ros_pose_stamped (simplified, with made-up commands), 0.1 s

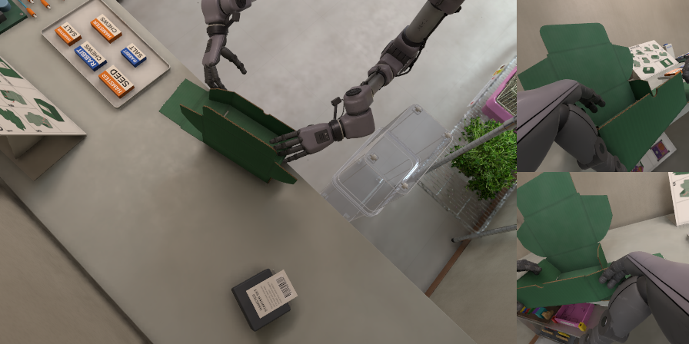R 462 -109 908, 3 82 -57, 100 -2 3, 80, tips 15 -5 124, 24 89 126, 5 90 125, -15 91 122, -36 86 110. L 502 141 908, 37 -48 -79, -81 25 -53, 92, tips 15 7 124, 25 -100 125, 5 -100 126, -14 -88 123, -39 -100 105. Base. Camera 975 252 1961, -31 -10 -95, -64 76 13
right_pose: {position: {x: 0.4621, y: -0.1087, z: 0.9080}, orientation: {x: -0.628, y: -0.624, z: -0.341, w: 0.317}}
right_gripper: {position: 0.0798}
right_thumb: {thumb_x: 0.0154, thumb_y: -0.0052, thumb_z: 0.1240}
right_index: {index_x: 0.0243, index_y: 0.0891, index_z: 0.1259}
right_middle: {middle_x: 0.0050, middle_y: 0.0903, middle_z: 0.1254}
right_ring: {ring_x: -0.0147, ring_y: 0.0906, ring_z: 0.1219}
right_little: {little_x: -0.0362, little_y: 0.0859, little_z: 0.1098}
left_pose: {position: {x: 0.5018, y: 0.1412, z: 0.9080}, orientation: {x: -0.522, y: 0.789, z: -0.322, w: 0.023}}
left_gripper: {position: 0.0918}
left_thumb: {thumb_x: 0.0150, thumb_y: 0.0070, thumb_z: 0.1242}
left_index: {index_x: 0.0254, index_y: -0.1000, index_z: 0.1253}
left_middle: {middle_x: 0.0050, middle_y: -0.0997, middle_z: 0.1258}
left_ring: {ring_x: -0.0144, ring_y: -0.0881, ring_z: 0.1231}
left_little: {little_x: -0.0392, little_y: -0.0995, little_z: 0.1046}
base: {forward: 0.0000, left: 0.0000, turn_left: 0.000}

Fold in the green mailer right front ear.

right_pose: {position: {x: 0.4822, y: -0.0793, z: 0.9099}, orientation: {x: -0.605, y: -0.625, z: -0.339, w: 0.358}}
right_gripper: {position: 0.0766}
right_thumb: {thumb_x: 0.0154, thumb_y: -0.0092, thumb_z: 0.1239}
right_index: {index_x: 0.0233, index_y: 0.0801, index_z: 0.1259}
right_middle: {middle_x: 0.0050, middle_y: 0.0803, middle_z: 0.1255}
right_ring: {ring_x: -0.0137, ring_y: 0.0796, ring_z: 0.1219}
right_little: {little_x: -0.0342, little_y: 0.0769, little_z: 0.1098}
left_pose: {position: {x: 0.4973, y: 0.1420, z: 0.8968}, orientation: {x: -0.530, y: 0.788, z: -0.313, w: 0.003}}
left_gripper: {position: 0.0912}
left_thumb: {thumb_x: 0.0151, thumb_y: 0.0067, thumb_z: 0.1241}
left_index: {index_x: 0.0249, index_y: -0.1000, index_z: 0.1253}
left_middle: {middle_x: 0.0050, middle_y: -0.0992, middle_z: 0.1257}
left_ring: {ring_x: -0.0134, ring_y: -0.0731, ring_z: 0.1221}
left_little: {little_x: -0.0388, little_y: -0.0983, little_z: 0.1055}
base: {forward: 0.0002, left: 0.0000, turn_left: 0.000}
